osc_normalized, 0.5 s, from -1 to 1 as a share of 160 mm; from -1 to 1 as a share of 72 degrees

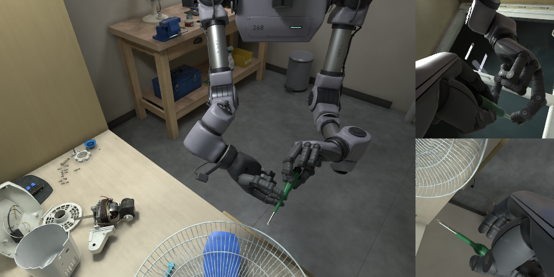R 618 -15 278, 50 86 6, -29 23 -93, 36, tips 15 21 124, 23 72 125, 5 72 125, -11 40 66, -27 38 59. L 587 14 302, 81 -46 -36, 9 70 -70, 9, tips 15 -33 124, 21 -57 125, 5 -56 125, -12 -43 56, -28 -40 50. Base. Camera 1029 -113 797, -75 -11 -65, -11 99 -4

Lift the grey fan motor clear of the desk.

[-0.123, -0.254, -0.018, -0.021, -0.008, -0.007, 0.25, 0.000, 0.000, 0.000, 0.000, 0.000, 0.000, 0.000, 0.000, 0.000, 0.000, 0.000, 0.000, 0.000, 0.000, 0.000, 0.000, 0.000, 0.000, 0.000, 0.000, 0.000, 1.00, 0.000, 0.000, 0.000, 0.000, 0.000, 0.000, 0.000, 0.000, 0.000, 0.000, 0.000, 0.000, 0.000, 0.000, 0.000, 0.000, 0.000, 0.000]
